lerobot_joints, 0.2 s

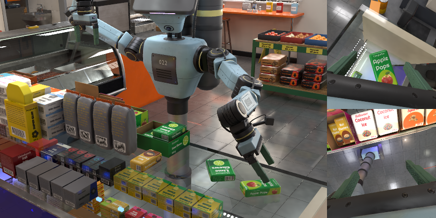R joints 145 61 -100 111 -49 115 -123, 288 -299 342, -1 0 -100, 0 -100 0, 110. L joints 77 53 -63 44 -142 97 -89, 480 685 74, -17 54 -83, 95 30 0, 110. Torso joints 541. Camera 1570 1126 702, -74 -57 -35, -61 80 -2
{"right_j1.pos": 144.9, "right_j2.pos": 60.9, "right_j3.pos": -99.6, "right_j4.pos": 110.8, "right_j5.pos": -49.0, "right_j6.pos": 115.4, "right_j7.pos": -122.8, "right_grip.pos": 100, "left_j1.pos": 77.2, "left_j2.pos": 53.3, "left_j3.pos": -63.1, "left_j4.pos": 43.6, "left_j5.pos": -141.9, "left_j6.pos": 97.5, "left_j7.pos": -89.2, "left_grip.pos": 100, "t1.pos": 540.5}

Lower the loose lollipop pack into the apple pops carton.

{"right_j1.pos": 144.9, "right_j2.pos": 60.8, "right_j3.pos": -99.6, "right_j4.pos": 110.8, "right_j5.pos": -48.9, "right_j6.pos": 115.4, "right_j7.pos": -122.7, "right_grip.pos": 100, "left_j1.pos": 79.0, "left_j2.pos": 51.4, "left_j3.pos": -63.8, "left_j4.pos": 43.2, "left_j5.pos": -142.5, "left_j6.pos": 97.4, "left_j7.pos": -91.1, "left_grip.pos": 100, "t1.pos": 540.5}
